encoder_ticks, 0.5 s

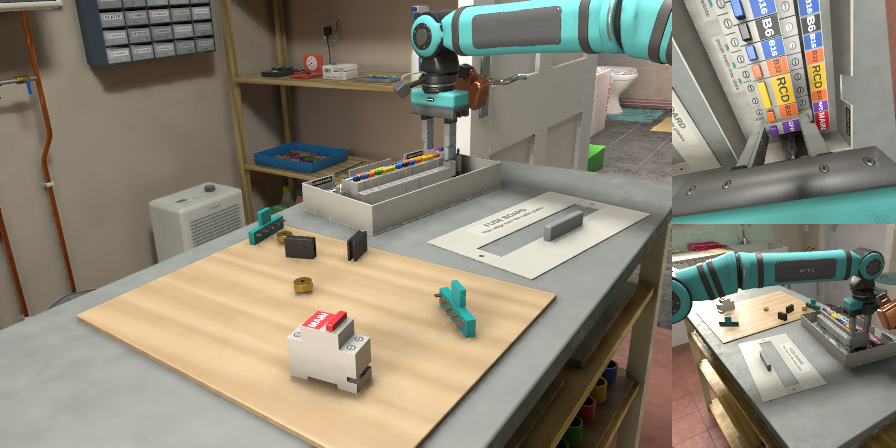R joints 11 26 68 0 86 87, 900 -159 76, 0 0 -100, 99 -13 0, 42. Base. Camera 235 829 377, 65 -67 -35, -73 -68 -6
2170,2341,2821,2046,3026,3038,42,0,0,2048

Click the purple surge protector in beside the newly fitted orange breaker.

2169,2345,2856,2047,2988,3038,32,0,0,2048
